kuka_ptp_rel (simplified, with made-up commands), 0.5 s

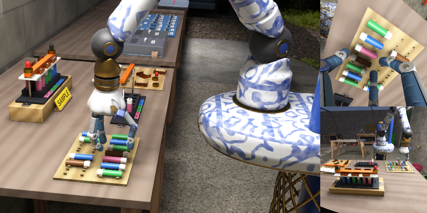R joints -31 35 -6 109 4 36 21, 460 190 64, 1 -1 -100, 100 2 1, 53, tips 0 -61 147, 19 11 147, -18 10 147. Torso joints 591. Base. Camera 269 1100 557, 6 -92 -39, -99 -9 5

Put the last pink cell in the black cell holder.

PTP_REL {A1 -0.35, A2 1.10, A3 0.06, A4 0.20, A5 0.17, A6 -0.87, A7 0.64}
GRIP(53.4)
